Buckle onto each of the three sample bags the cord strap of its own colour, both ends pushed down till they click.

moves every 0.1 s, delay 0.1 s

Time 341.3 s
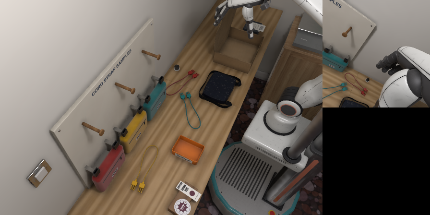C554 R582694500500600500418500558136t521485675i530648677m506649678r482650673l460647646e686682436

hold
Ri499500500m500498500
Ri497500500m500473498r500485502l500497502
Ri494500500m501437479r501441491l502469509
Ri493500499m502423446r502416458l509424494
Rm503445439r503430424l510414454
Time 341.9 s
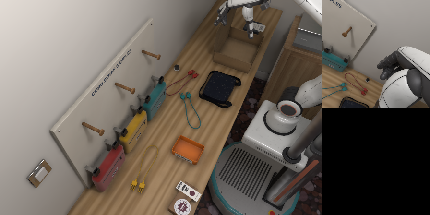C554 R582694500500600500418500558118t521485675i525648677m506600666r483607670l462626654e686682436

Rm502477457r502469435l506446436
Rm501495484r501494470l501486452
Rm500499491r501500497l500501478
Ri500501500m500500493r501500496l501501491
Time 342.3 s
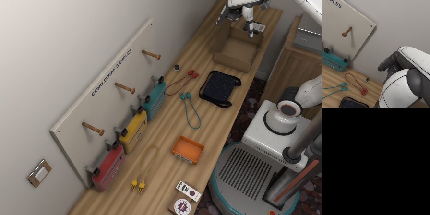C554 R582694500500600500419500558097t521484675i522643678m509562612r485556598l469555591e686682436

R496505496t500506501i500496500m500500495
R488513489499499499500t500511501i500490500
R478523480498497499500t500513501i500488500
R470532472498496498500t500513500i500489499
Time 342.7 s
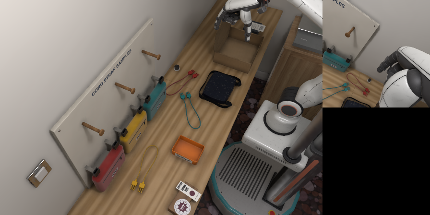C554 R578698497501600499418501557084t522493676i522635678m509562606r486557594l470555585e687682438

R466537467498496498500t500512500i500488500
R465538466499497499500t500512500i500488500
R466537466499497500500t500513500i500487500
R466538465498496500500t500512500i500488500
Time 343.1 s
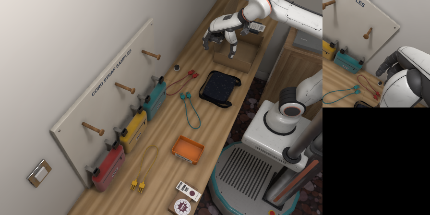C554 R564713482504600498415505553061t522508677i522620678m509562606r486557594l470555585e687681445

R465538466499497500500t500511500i500488500
R465537466499497500500t500510500i500488500
R466537466499497500500t500510500i500488500
R466537466499497500500t500510500i499490500
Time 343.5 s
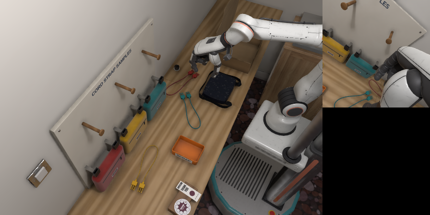C554 R549730466507600497413507548039t522522677i522604678m509562606r486557594l470555585e680679452

R466538466499497501500t500510500i499496500
R466538466499498501500t500505500
R466538466500498501500t501512498i502485497m500500498r500501498l500501498
R465537466500497502500t500501500i500497500m500501500r499500500l500501500
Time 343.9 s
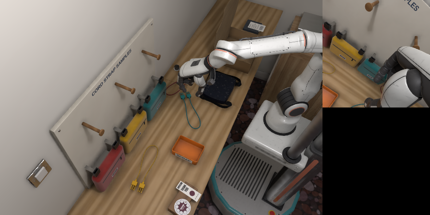C554 R534747451508600498411508545026t521533677i522598678m509561605r486557594l470555584e666677454

R465537465499497502500t500504499i500496499
R466537466499498502500t501520495i502483495m500500498r500500497l501500498
R466537467500498502500t499500501i499503501m500500501r501500500l501500501
R466537466500497502500t500505500i500497500m500500499r500500499l501500500
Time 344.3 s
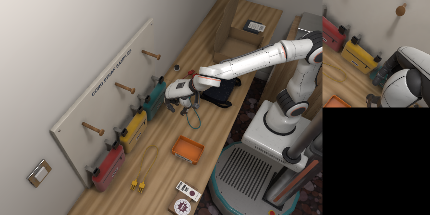C554 R519764435508600499409508541004t522547674i523582675m509562604r486557592l470556583e648678450

R466536467t499489503i498514503m500500502r500500502l500500502
R466536467499498503500t500494501
R465537466499497503500
R466537466499497503500
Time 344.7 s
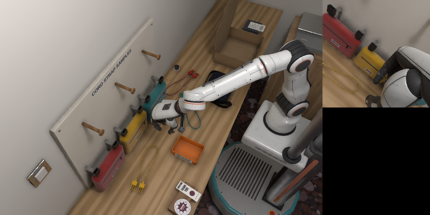C554 R504780420507600500408507538019t521538676i522595678m509562605r486557594l470556585e630683444

R466538466500498503500
R466539467500498503500
R466540468499498503500
R468541469499498503500
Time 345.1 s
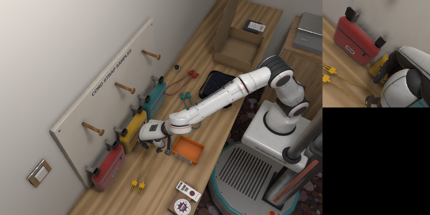C554 R489797405506600501406505534021t521537677i522596678m509562606r486557594l470556585e612693434

R469541471500498504500
R469543471500498504500
R473539475
R478535479499499503500
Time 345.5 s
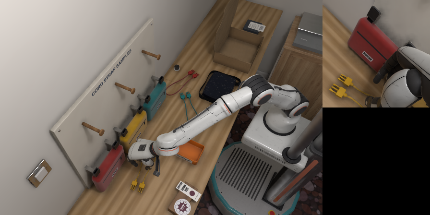C554 R476816391503600501405503531021t521537677i522596678m509562606r486557594l470556585e597710425

R483526485
R489517490499500503500
R493509495
hold
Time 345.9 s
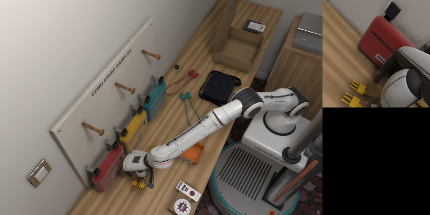C554 R470827384501600501405501530021t521537677i522596678m509562606r486557594l470556585e590723420

hold
hold
hold
hold
hold
